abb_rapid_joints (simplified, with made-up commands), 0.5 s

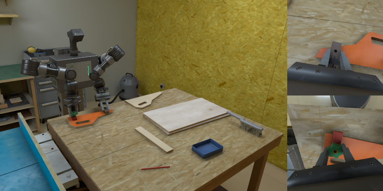R joints 113 30 -112 124 -71 11 168, 442 -201 57, 0 0 -100, -24 97 0, 41. L joints 117 -8 -124 131 -68 -36 37, 472 37 42, 64 -13 -76, -20 -98 0, 30. Torso joints 654. Base. Camera 1880 -760 808, -71 59 -38, 63 78 4
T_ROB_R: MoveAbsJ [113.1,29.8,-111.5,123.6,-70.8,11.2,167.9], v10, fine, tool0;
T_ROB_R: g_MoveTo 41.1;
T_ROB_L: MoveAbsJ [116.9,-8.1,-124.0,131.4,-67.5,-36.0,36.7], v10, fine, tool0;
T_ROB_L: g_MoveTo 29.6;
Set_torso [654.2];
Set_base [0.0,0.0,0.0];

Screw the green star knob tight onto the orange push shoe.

T_ROB_R: MoveAbsJ [112.8,29.3,-111.8,123.0,-70.9,11.1,156.8], v10, fine, tool0;
T_ROB_R: g_MoveTo 56.1;
T_ROB_L: MoveAbsJ [116.1,-8.0,-124.5,130.9,-67.3,-36.4,36.2], v10, fine, tool0;
T_ROB_L: g_MoveTo 0.0;
Set_base [0.1,0.0,0.0];
